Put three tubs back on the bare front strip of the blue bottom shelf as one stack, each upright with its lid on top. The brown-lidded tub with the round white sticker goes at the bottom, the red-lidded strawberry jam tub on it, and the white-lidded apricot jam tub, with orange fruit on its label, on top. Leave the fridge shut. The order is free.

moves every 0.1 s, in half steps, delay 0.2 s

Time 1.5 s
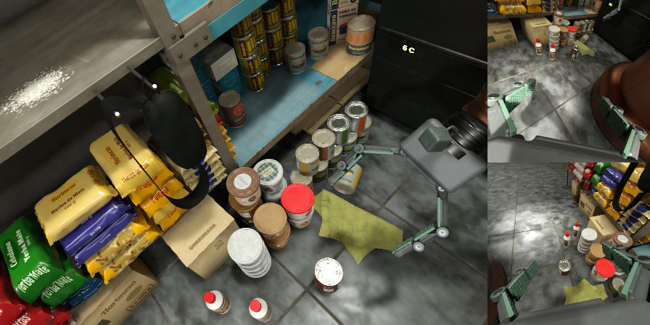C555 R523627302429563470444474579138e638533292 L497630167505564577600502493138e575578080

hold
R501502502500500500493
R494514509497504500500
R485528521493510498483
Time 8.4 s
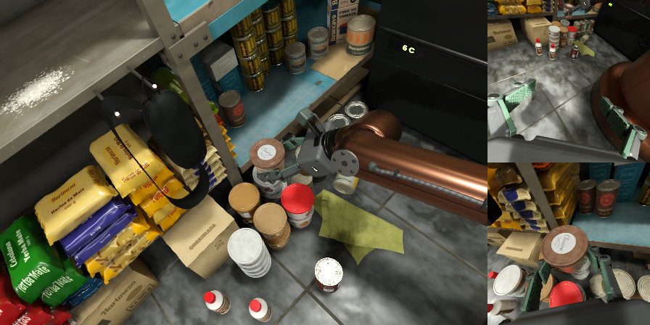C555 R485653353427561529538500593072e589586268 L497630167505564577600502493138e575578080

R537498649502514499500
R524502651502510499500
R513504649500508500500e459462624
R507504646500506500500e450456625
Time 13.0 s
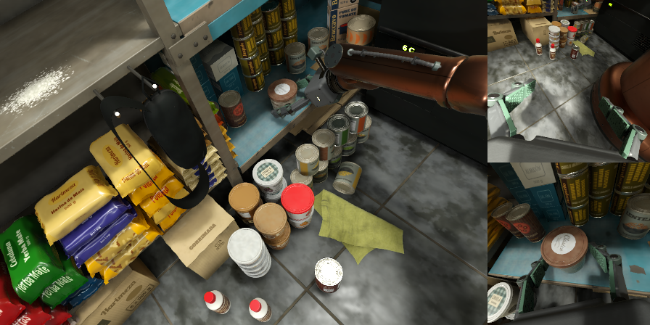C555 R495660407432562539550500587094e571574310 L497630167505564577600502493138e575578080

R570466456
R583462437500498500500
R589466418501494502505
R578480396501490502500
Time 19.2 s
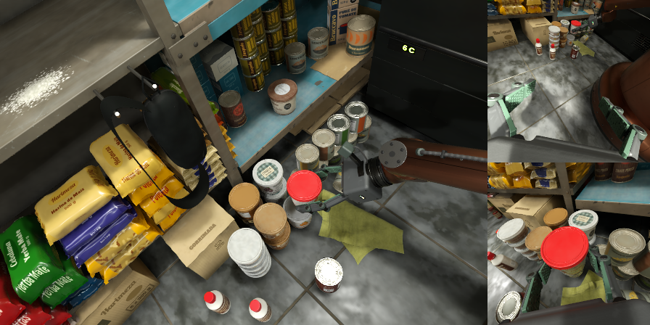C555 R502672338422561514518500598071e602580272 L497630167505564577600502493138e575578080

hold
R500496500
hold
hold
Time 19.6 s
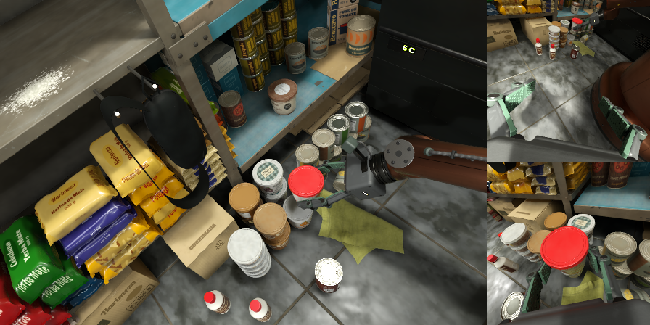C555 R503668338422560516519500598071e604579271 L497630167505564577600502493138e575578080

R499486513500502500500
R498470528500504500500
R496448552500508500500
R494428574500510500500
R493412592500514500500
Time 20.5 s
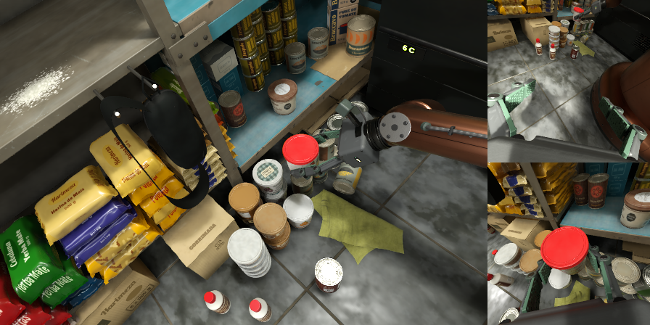C555 R502653355423560522527500596071e604578275 L497630167505564577600502493138e575578080

R487416631500518500500
R483432636500518500500
R481448643500516500500
R478470643501514502500
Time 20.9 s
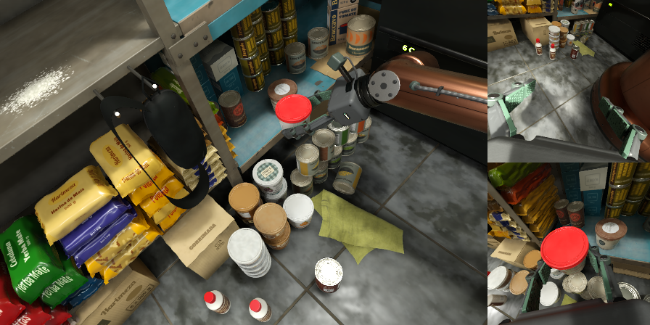C555 R500640374426560528536500593071e601577283 L497630167505564577600502493138e575578080

R477488638501512502500
R478504623503512500500
R483514602502510499500
R489524570
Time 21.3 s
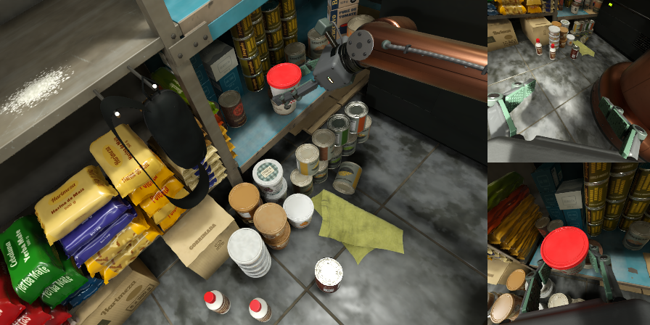C555 R497635396427560533542501591071e592575298 L497630167505564577600502493138e575578080

R495528544
R498524521
R500514507500502500500
R501504502
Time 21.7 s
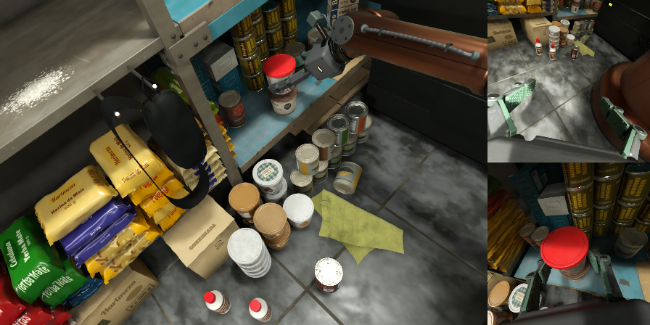C555 R495640407429560536545500589071e581573307 L497630167505564577600502493138e575578080

hold
hold
R500500500
R500504500
R500508500
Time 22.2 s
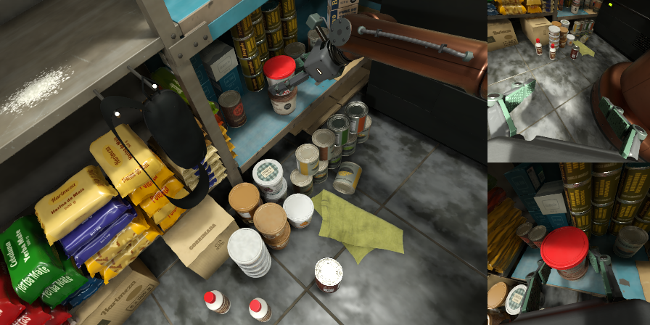C555 R495641408429560537546500589071e581573307 L497630167505564577600502493138e575578080

R502512499
R502512499
R500512500
R500498500
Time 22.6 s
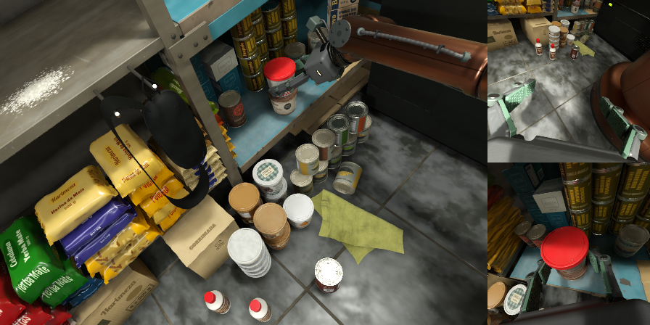C555 R495642408429560537546500589071e580573308 L497630167505564577600502493138e575578080

hold
hold
hold
hold
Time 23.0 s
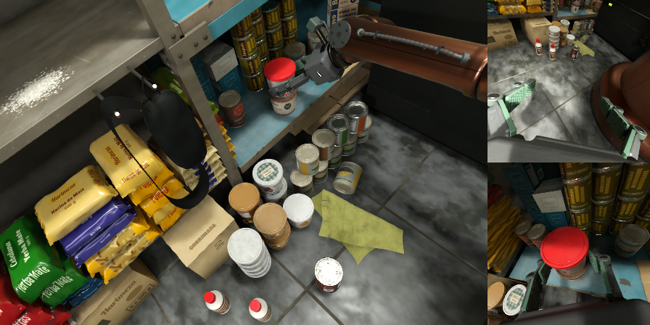C555 R495642408429560537546500589071e580573308 L497630167505564577600502493138e575578080

hold
R502498499500500500522
R500498500
hold
hold
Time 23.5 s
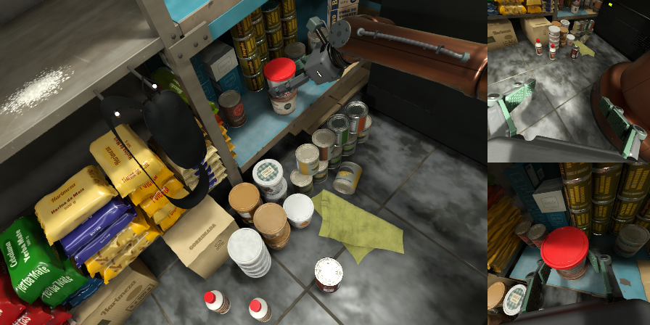C555 R495642408429560537546500589078e580573308 L497630167505564577600502493138e575578080

R499500498
hold
hold
hold
R514492492
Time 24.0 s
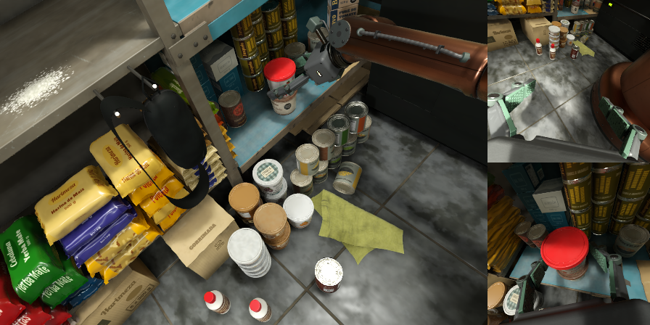C555 R495642408429560537546500589094e580573308 L497630167505564577600502493138e575578080

R533484484
R562472470
R584466456
R597468436500498500500
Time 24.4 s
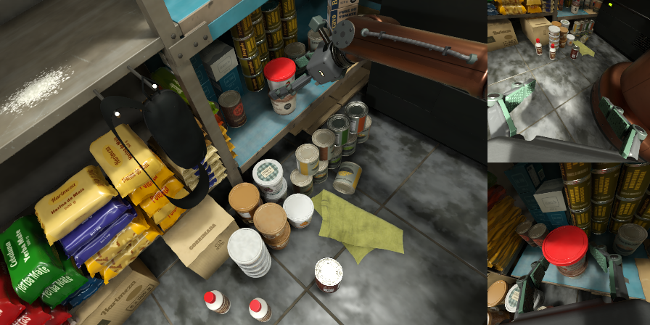C555 R498641406429560537546500589094e584573305 L497630167505564577600502493138e575578080

R600480417500496503496
R583506397501492504500
R563534382501490504494
R541560373502488506500
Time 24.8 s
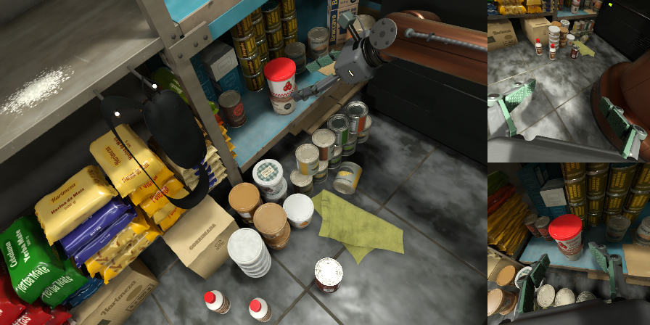C555 R513637394429560536545500589090e600573294 L497630167505564577600502493138e575578080

R527574371502486506500
R520584374502486506500
R514588376501486504497
R510594379501488504500
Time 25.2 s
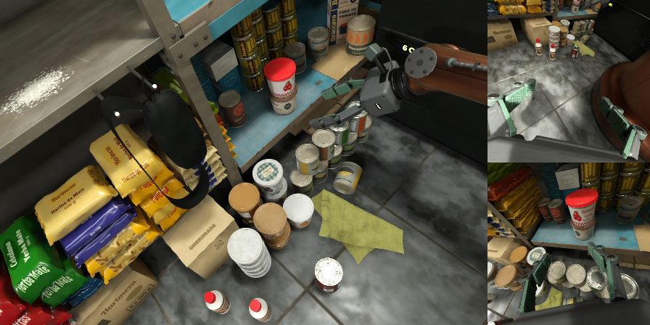C555 R519647375425558532539500592088e607575280 L497630167505564577600502493138e575578080

R507598381500488503500
R505602385500488503500
R501602390500488503500
R499604394500488503500
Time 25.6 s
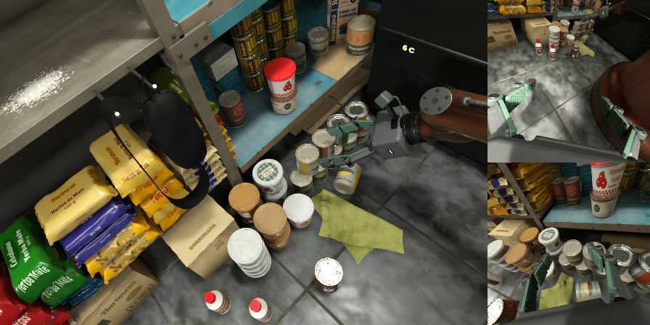C555 R520660359422556528534500594085e607577272 L497630167505564577600502493138e575578080

R498600400501490502500
R498590412501490502500
R497578425
R498562442500494500500
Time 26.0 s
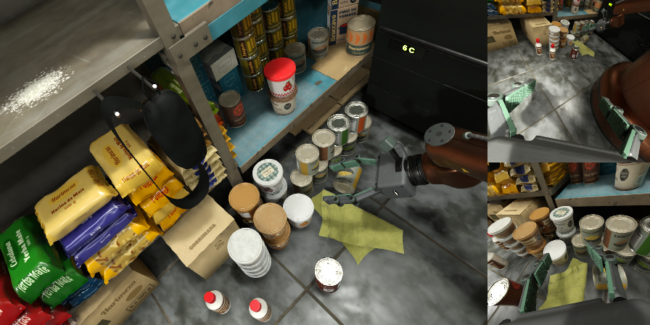C555 R520678341420555523528500596085e600582264 L497630167505564577600502493138e575578080

R499546458
R498528474500496500500
hold
hold
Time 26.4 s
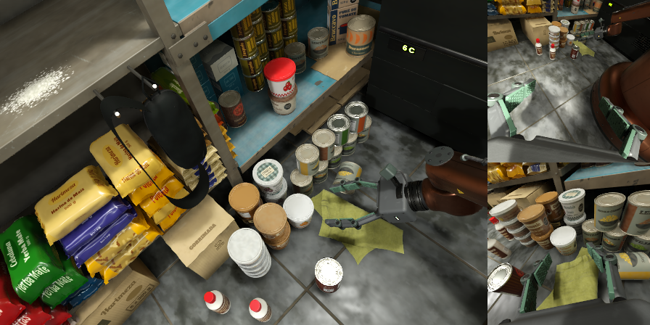C555 R520686333419554522526500597085e596584262 L497630167505564577600502493138e575578080

hold
hold
R488508504499498498500
R475518506500496500497
R452532513500492500500
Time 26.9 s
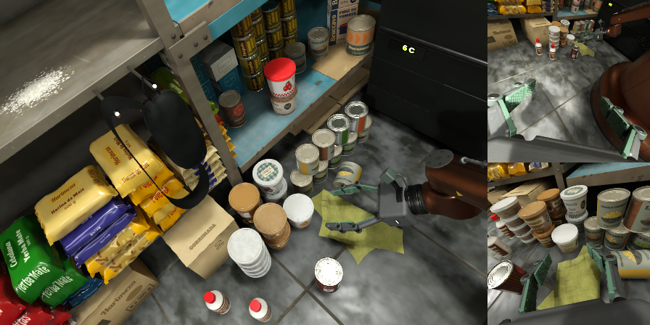C555 R520687332418554521525500597085e595585262 L497630167505564577600502493138e575578080

R436544514500492500500
R425550515500492500500
R422552515
R427548516
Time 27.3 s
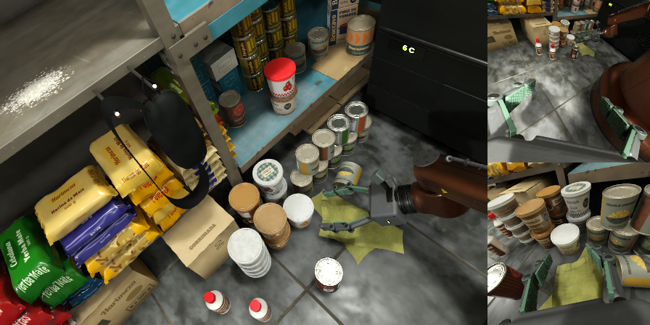C555 R514691334418554518522500598082e588587267 L497630167505564577600502493138e575578080

R435542513
R447534512
R460526507
R474516504
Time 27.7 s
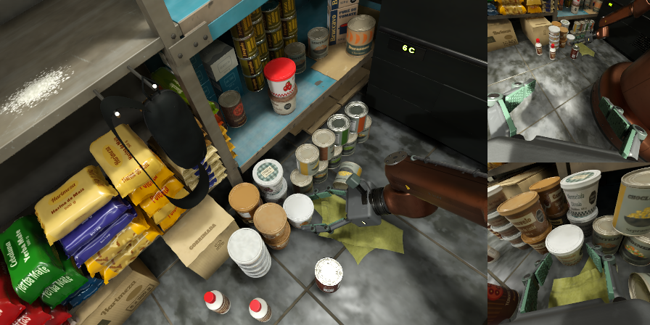C555 R502699336417554517520500598082e570589279 L497630167505564577600502493138e575578080

hold
R494504502
R500502500499500498485
hold
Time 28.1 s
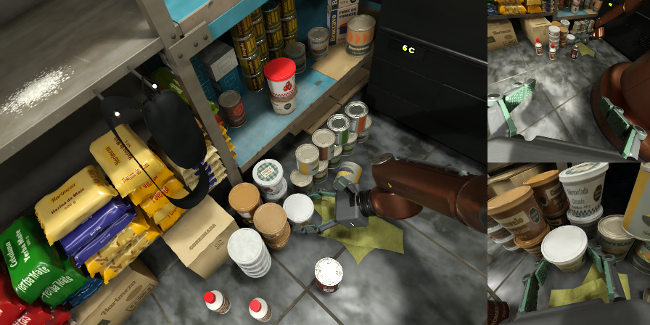C555 R497702337417554517519500598082e564589283 L497630167505564577600502493138e575578080

R500500500
hold
hold
hold
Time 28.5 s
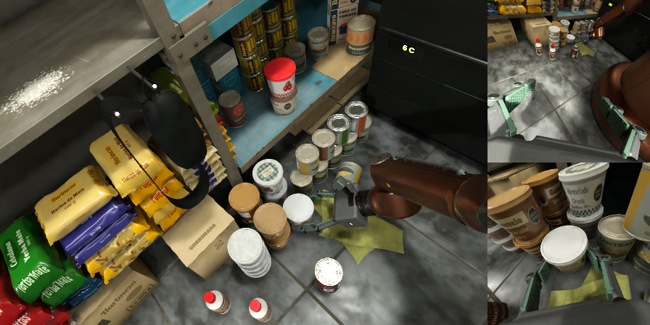C555 R497702337418554516519500598070e564588283 L497630167505564577600502493138e575578080

R501498502
R506488501
R513474498
R527454493
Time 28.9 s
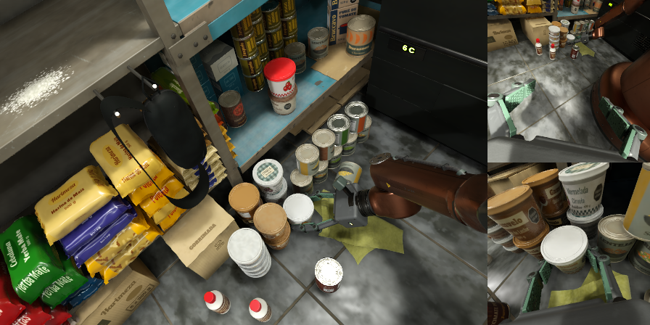C555 R497702337418554516519500598070e565589283 L497630167505564577600502493138e575578080

R539436489
R551416485501502502500
R556400481
R550390483501504504500
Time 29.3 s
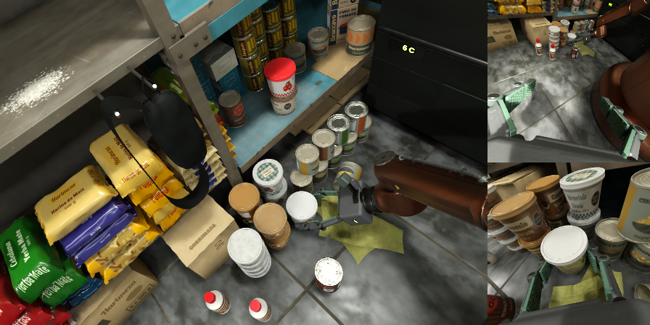C555 R501698336418556516519500598070e575589276 L497630167505564577600502493138e575578080

R540390483501506504500
R528400487501506504500
R519414489500506503500
R512430493500506503500
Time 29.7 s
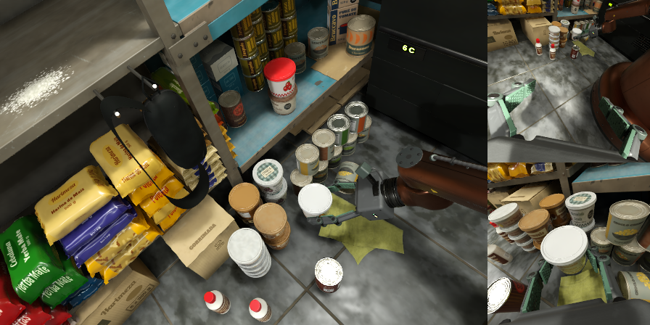C555 R509683334419555518521500598070e595585265 L497630167505564577600502493138e575578080

R509448496
R506466498
R502482499501502502500
hold
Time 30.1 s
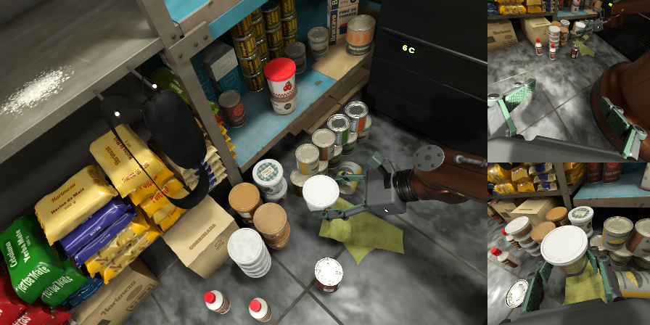C555 R512671332419555520525500597070e604580259 L497630167505564577600502493138e575578080

R499496498
hold
hold
R500484510500502500500
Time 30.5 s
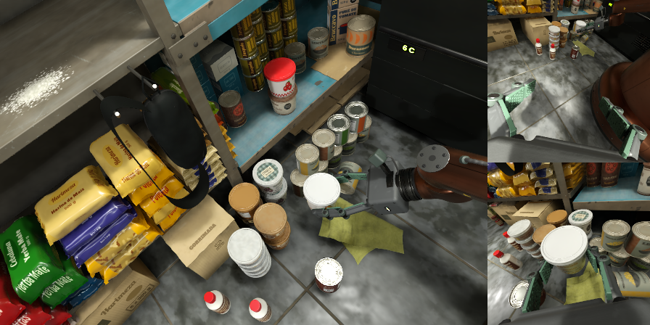C555 R512669332419554521526500597070e605580258 L497630167505564577600502493138e575578080

R499470523500504500500
R498444541500508500500
R497426557500510500500
R493404572501514502500
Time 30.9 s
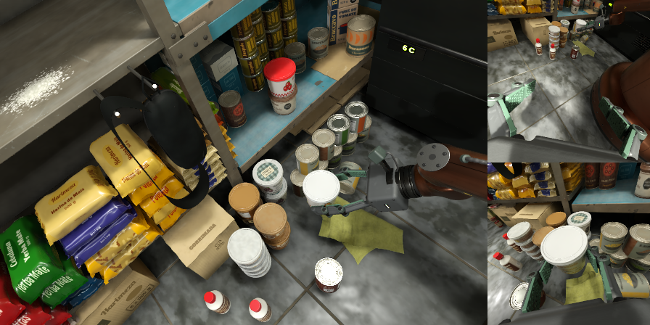C555 R512667334419555522527500596070e606580258 L497630167505564577600502493138e575578080

R493392582501516502500
R491384586501518502500
R491380589501520502500
R492380590501520502500
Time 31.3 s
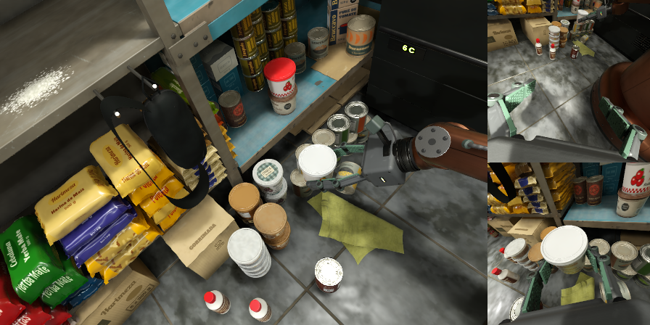C555 R511653345421555528533500594070e608578259 L497630167505564577600502493138e575578080

R490380591501520502500
R491386596501520502500
R486392599501520502500
R480402609501518502500
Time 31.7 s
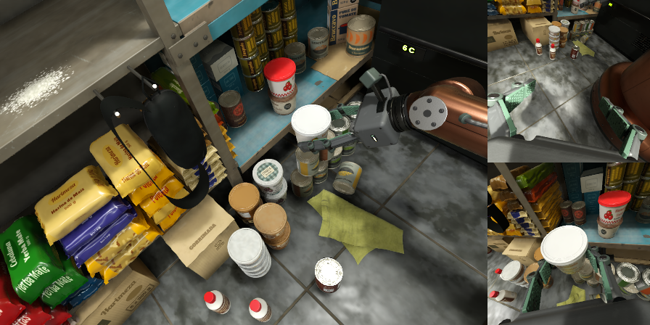C555 R510635359424555535543500590070e606579261 L497630167505564577600502493138e575578080

R476414617501518502500
R468436625501516502500e431516582
R464460630503516500500e406524581
R457488628502514499500e396520581
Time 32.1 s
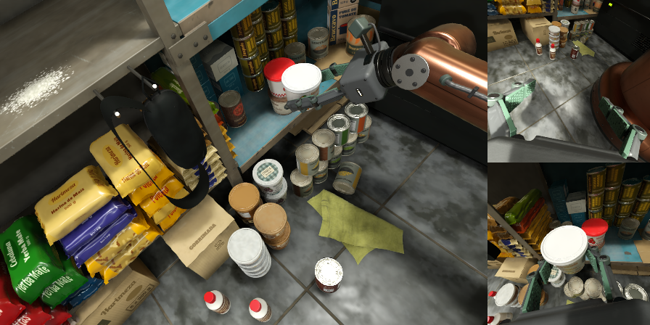C555 R507620376428555543551501586070e601581269 L497630167505564577600502493138e575578080

R456508619502512499500
R458518605
R466520589500506500500
R474520566
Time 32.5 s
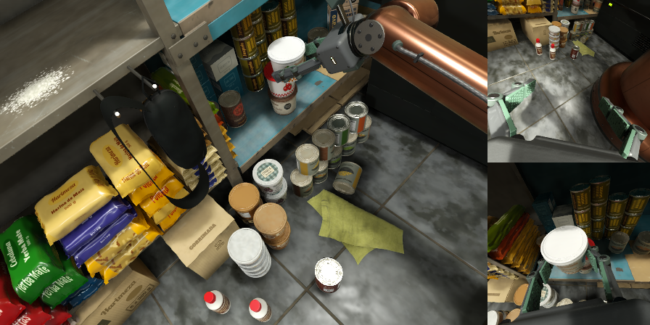C555 R499619397431555548557500582070e584584285 L497630167505564577600502493138e575578080

R481518546500504500500
R489514525
hold
hold
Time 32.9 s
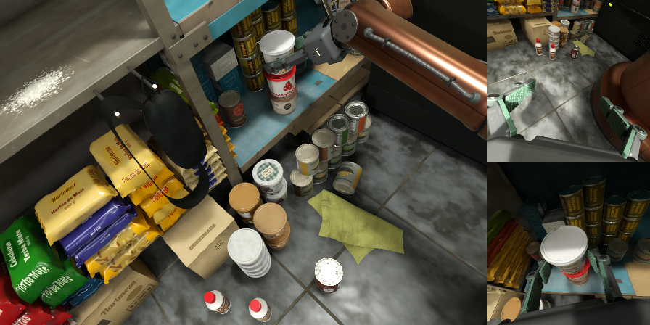C555 R496622406432555549559501581070e578582292 L497630167505564577600502493138e575578080

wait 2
R500500500
R500504500
R500508500
R499512498
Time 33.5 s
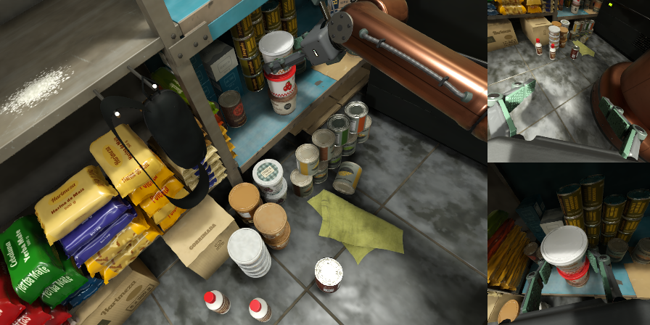C555 R495623407432555549559500581070e577582293 L497630167505564577600502493138e575578080

R502514499
R502514499
R502496499
hold
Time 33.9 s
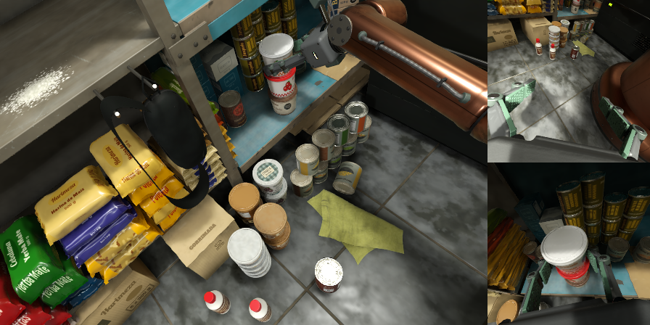C555 R495624407432554549559500581070e576583293 L497630167505564577600502493138e575578080

hold
hold
hold
hold
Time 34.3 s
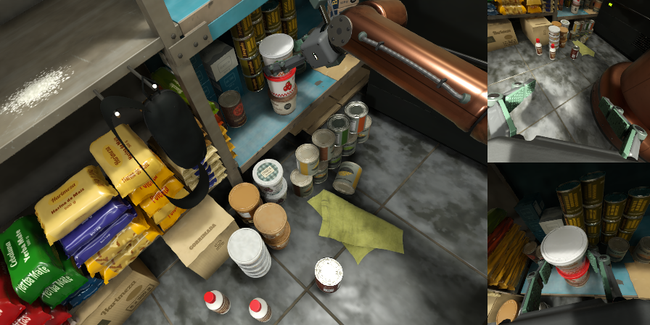C555 R495624407432555549559500581070e576583293 L497630167505564577600502493138e575578080

R500498500500500500524
hold
hold
hold
hold
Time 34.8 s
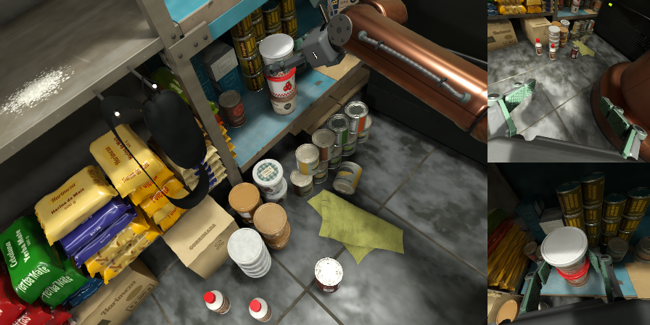C555 R495624407432555549559500581081e576583293 L497630167505564577600502493138e575578080

hold
hold
hold
R513496491
R526490481500500500503
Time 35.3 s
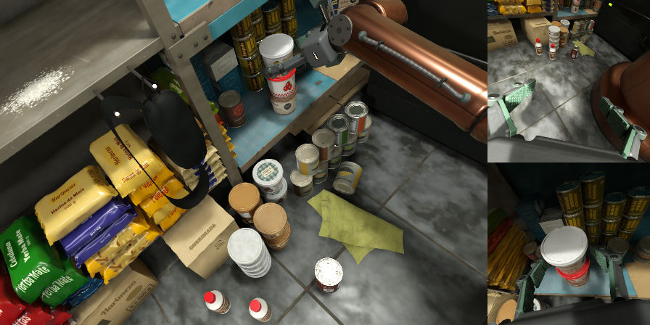C555 R495624407432555549559500581094e576583293 L497630167505564577600502493138e575578080

R548484465
R565478453501500502506
R580480439
R583482434
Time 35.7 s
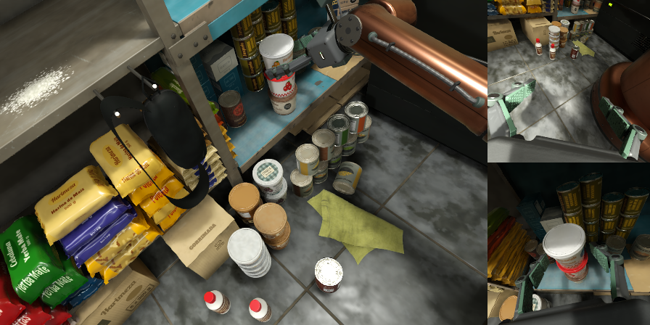C555 R499623404432555549559500581098e579583290 L497630167505564577600502493138e575578080

R577490436
R566496442500498500504
R550500453
R538502464
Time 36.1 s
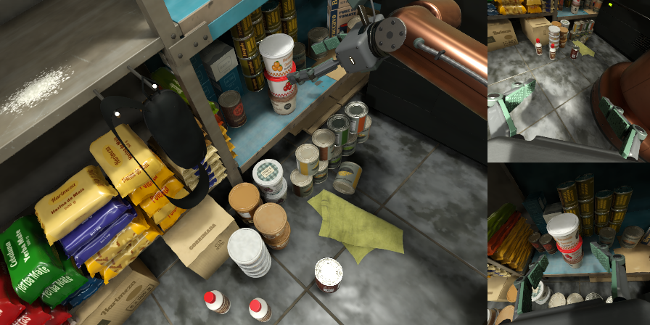C555 R512620394432554550559500580101e590583280 L497630167505564577600502493138e575578080

R523502478
hold
hold
hold
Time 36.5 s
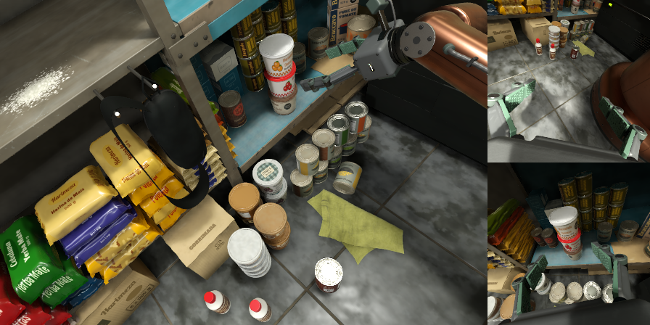C555 R518621389432554549559500581104e596582273 L497630167505564577600502493138e575578080

hold
hold
hold
hold
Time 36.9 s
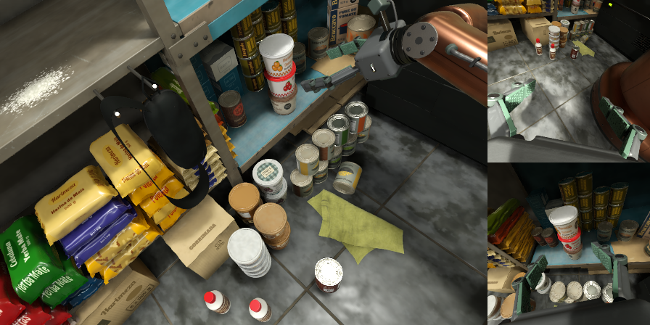C555 R518621388432554549559500581104e596582273 L497630167505564577600502493138e575578080

hold
hold
hold
hold
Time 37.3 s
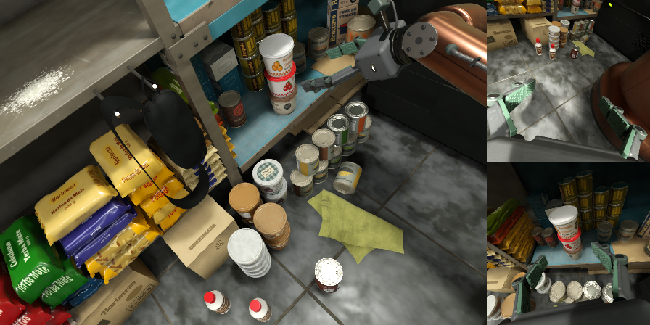C555 R518621388432554549559500581104e597582273 L497630167505564577600502493138e575578080

done
